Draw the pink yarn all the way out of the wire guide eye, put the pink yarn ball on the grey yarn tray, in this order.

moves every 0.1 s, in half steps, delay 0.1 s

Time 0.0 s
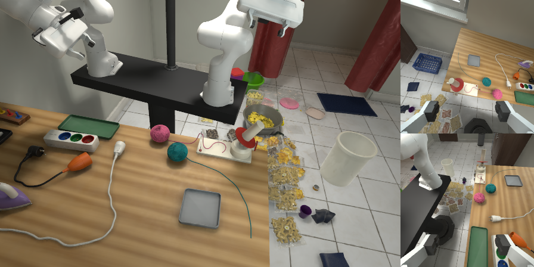C542 R413593447579561498495503400080e367524562 L554563433483565426402480504080e570560584

hold
L492508499
L478522501502502498500
L456542501504506496500
L438562502506510494500
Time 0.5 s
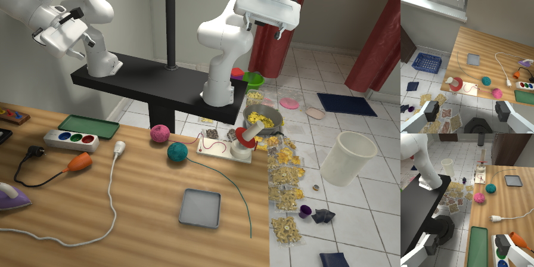C542 R413593447579561498495503400080e367524562 L550566433483566427402481505080e569560584

L428574503507512492500
L422578503509514493500
L422578503511516493500
L422580503511518491500
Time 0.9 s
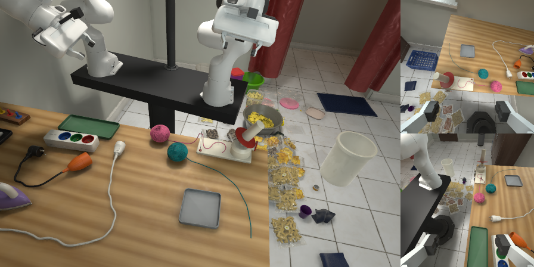C542 R413593447579561498495503400080e367524562 L532584433480572434402486515080e571556580

L422578503511520491500
L422580503513520489500
L422580503513520489500
L422578503513520489500e479432420
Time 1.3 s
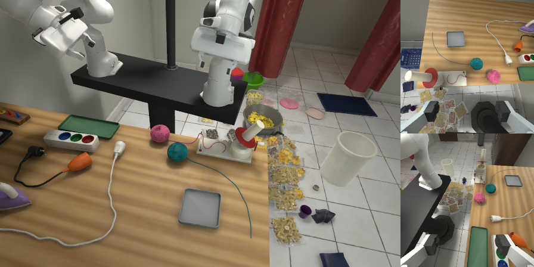C542 R413593447579561498495503400080e367524562 L515602434478580444404493528080e571544567

L422580503513520491500
L422580503511520491500
L426580501511520491500
L426580499511518491500
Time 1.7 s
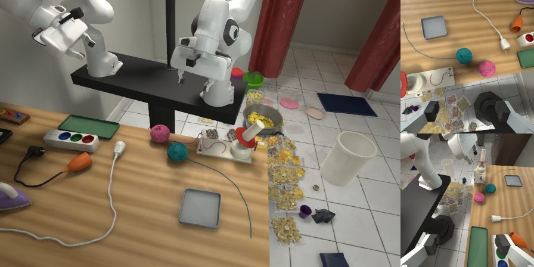C542 R413593447579561498495503400080e367524562 L500617435477586454408497540080e565533552

L426584497511516491500
L428586497509516493500
L434584494506514494500
L441584490506512494500
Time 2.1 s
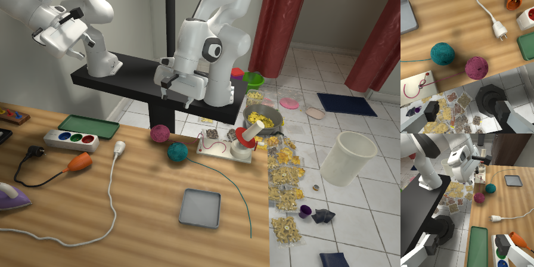C542 R413593447579561498495503400080e367524562 L482638434478591464414500551080e543522521

R500500500 L455572487504508496500
L475552486
L491528489
L496512494
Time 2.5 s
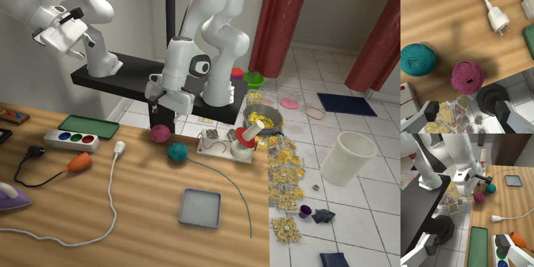C542 R413593447579561498495503400080e367524562 L475650432479592467416500554080e528524507

hold
L500498498500500500500
hold
hold
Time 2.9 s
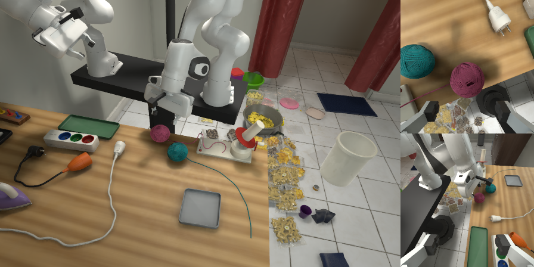C542 R413593447579561498495503400080e367524562 L475650431479592467416500554080e527524507

L500502498
L499514492
L493530487
L489540485
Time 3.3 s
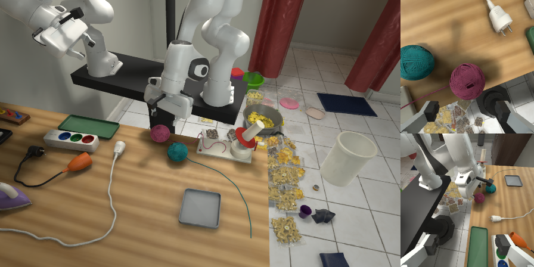C542 R413593447579561498495503400080e367524562 L474653430479592467416500554080e523525503

L489542483
L493540484
L493536487
L493530489
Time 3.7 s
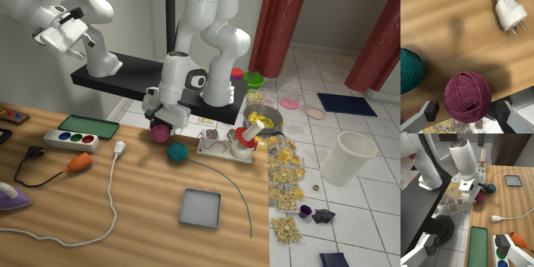C542 R413593447579561498495503400080e367524562 L473661427479592467416500554080e517529496

L495526490
L496516494
hold
hold
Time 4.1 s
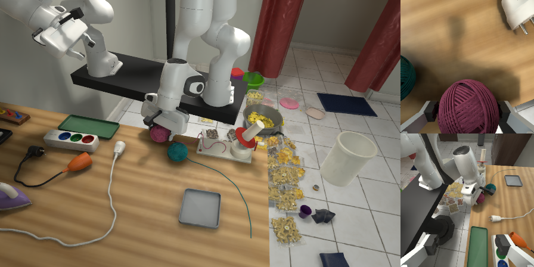C542 R413593447579561498495503400080e367524562 L471665426479592467416500554080e512533491

hold
L500500500500500500460
L500500500500500500460
L500500500500500500460
hold
L500500500500500500490
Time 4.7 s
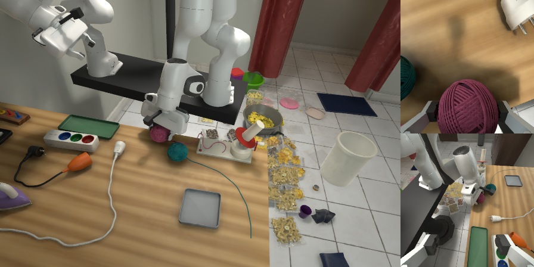C542 R413593447579561498495503400080e367524562 L471665426479592467416500554074e511533491

L500500500500500500490
L500498500500500500490
L500482500
L500464498
L495444492
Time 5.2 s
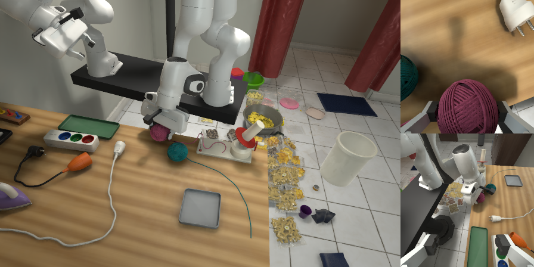C542 R413593447579561498495503400080e367524562 L471663425479592467416500554074e513532492

L489430483500498500500
L482422471498496502500
L474424462498496502500
L467432452500496500500
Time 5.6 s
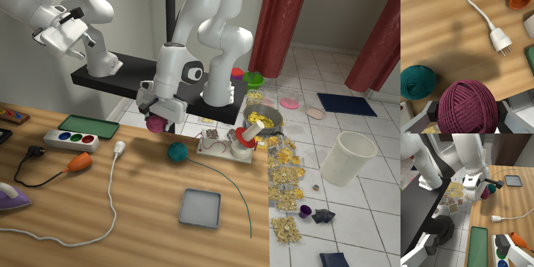C542 R413593447579561498495503400080e367524562 L468646419478591465415500553074e524526502

L464430437498494500500
L459436429498492502500
L453444429498492502500
L453448427496492502500
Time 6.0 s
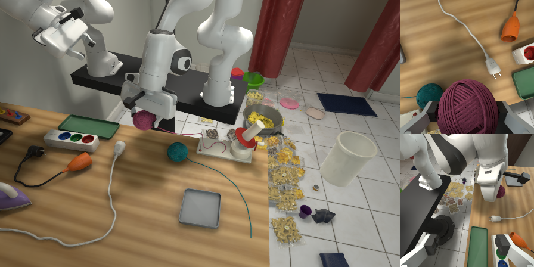C542 R413593447579561498495503400080e367524562 L459632405480591464412500548074e523526501

L453452423496492502500
L451454423498494502500
L451456425498494502500
L451454425496492504500
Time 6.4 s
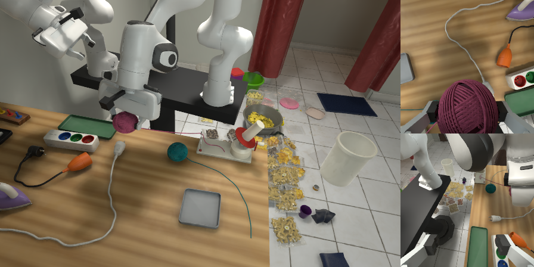C542 R413593447579561498495503400080e367524562 L449622388482590461410500543074e519530493

L451454423496494502500
L451454423496494502500
L449456422496494502500
L451458425498494502500
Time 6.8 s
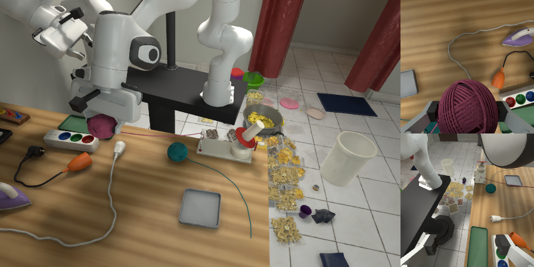C542 R413593447579561498495503400080e367524562 L438612371483589458407500538074e514536483

L455460429498496502500
L462466441496498502500
L471476458496498502500
L482486475
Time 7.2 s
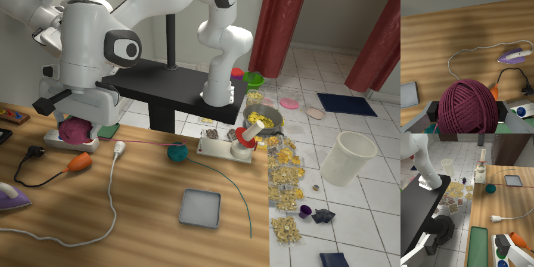C542 R413593447579561498495503400080e367524562 L430604358484589457406500535074e508545474

hold
hold
hold
hold
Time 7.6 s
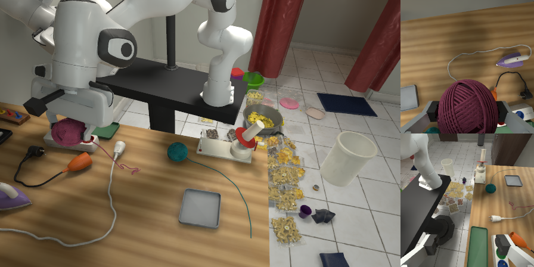C542 R413593447579561498495503400080e367524562 L429604357484589456406500535074e508546473

hold
L500500500
hold
hold
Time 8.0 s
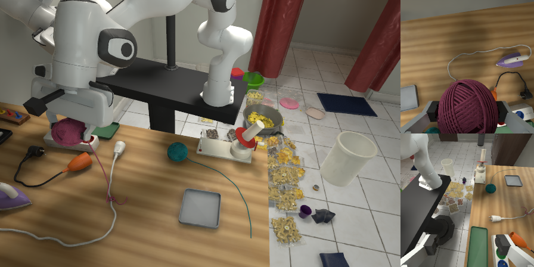C542 R413593447579561498495503400080e367524562 L429604357484589456406500535074e508546473

L516510499
L536522500500498500500
L560536498502494500500
R500500500 L576546499502492500500
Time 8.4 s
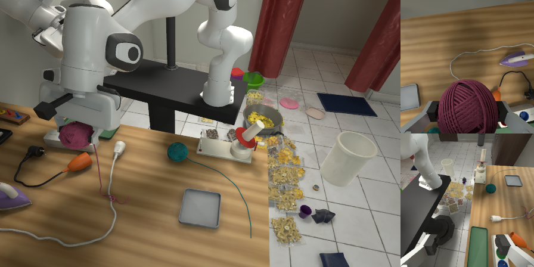C542 R413593447579561498495503400080e367524562 L434607357484588456406500534074e509544474

L588554500500490500500
L592556500500488500500
L590556500502486500500e516490507
L590556498502484498500
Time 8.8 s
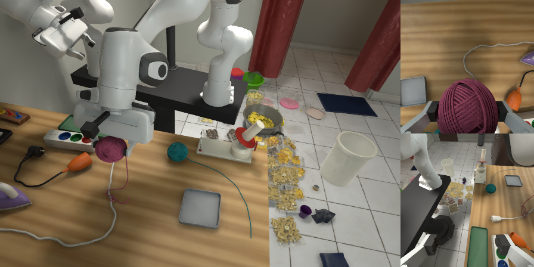C542 R413593447579561498495503400080e367524562 L456620357488589456403499524074e516540476

L590556498502484498500
R500500500 L592556496502486500500
L593556494502486500500
L593556494500484498500
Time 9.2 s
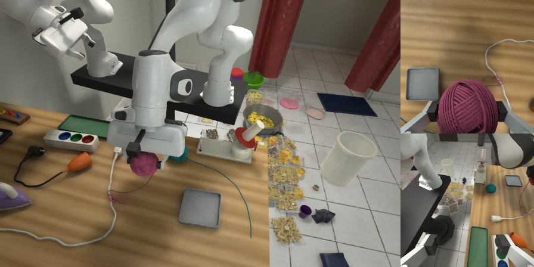C542 R413593447579561498495503400080e367524562 L476632356494589456401499513074e520540475

L591558494500484498500
L591556490502486500500
L591554484502488500500
L590556480500488500500
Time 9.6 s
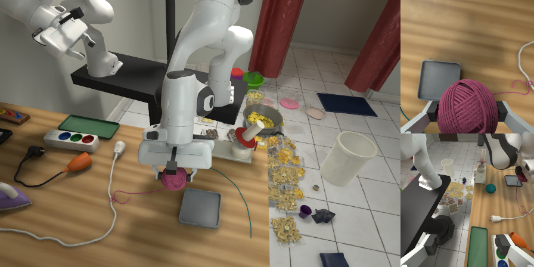C542 R413593447579561498495503400080e367524562 L496645354499590456400500502074e523543470

L582560477500490500500
L570562477500492500500
L545558483
L523550491498498500500
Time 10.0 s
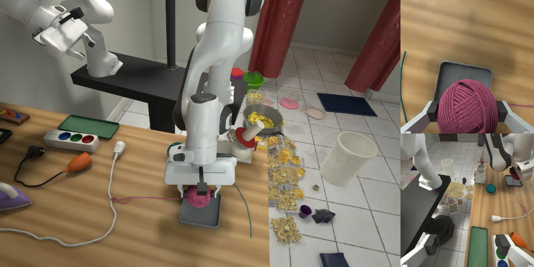C542 R413593447579561498495503400080e367524562 L510657350501590457400500496074e527548464

L506536496
L502528500
L500514500
hold
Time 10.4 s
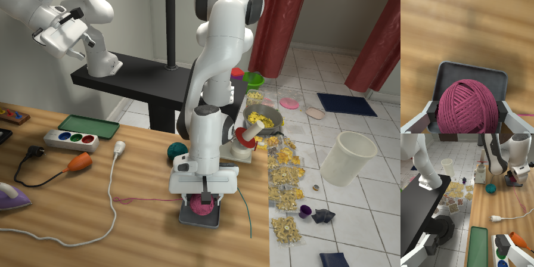C542 R413593447579561498495503400080e367524562 L512664349501590456400500496074e527554460

hold
hold
hold
L500502500500500500510
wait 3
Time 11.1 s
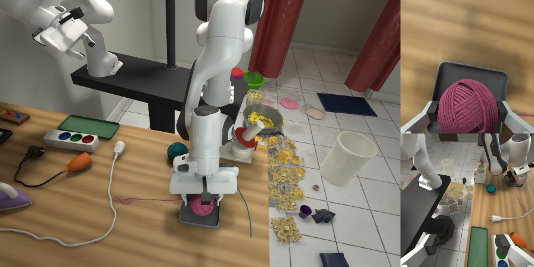C542 R413593447579561498495503400080e367524562 L512664349502590456400500496080e527554460

hold
hold
L500490504
L499476512
L499454522e496464532
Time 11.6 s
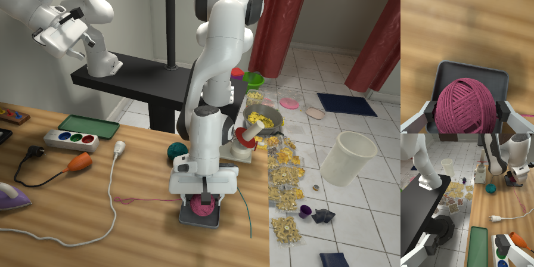C542 R413593447579561498495503400080e367524562 L512663349502590456400500496080e527552461

L498434532
L498418534
L502410532
L500420526
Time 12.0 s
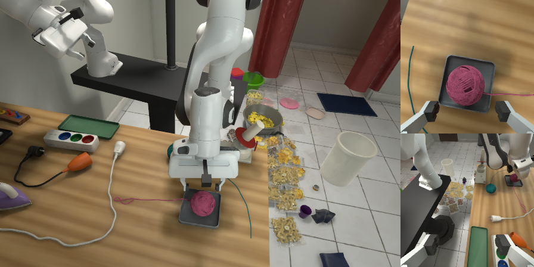C542 R413593447579561498495503400080e367524562 L512648356501589455400500496080e528540472

L499440518
L499468508
L502488502
L500496500
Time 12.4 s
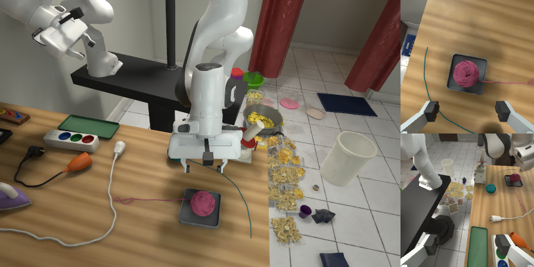C542 R413593447579561498495503400080e367524562 L512637359502590456400500496080e529536478

hold
hold
hold
hold
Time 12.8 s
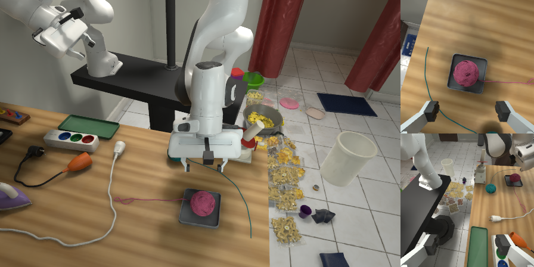C542 R413593447579561498495503400080e367524562 L512637359502590456400500496080e529536478

hold
hold
hold
hold
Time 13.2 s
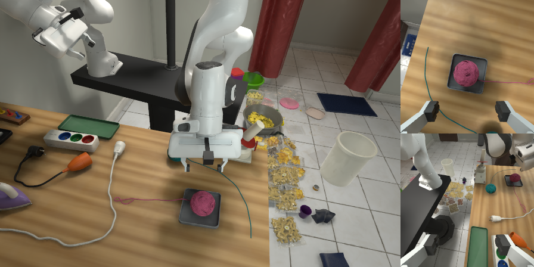C542 R413593447579561498495503400080e367524562 L512637359502590456400500496080e529536478

hold
hold
hold
hold
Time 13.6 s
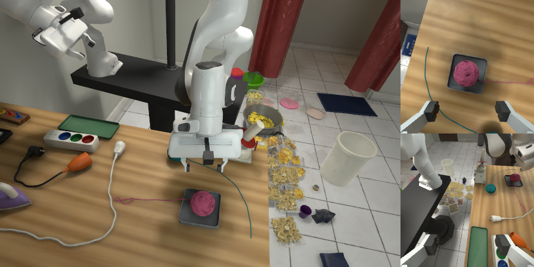C542 R413593447579561498495503400080e367524562 L512637359502590456400500496080e529536478

done
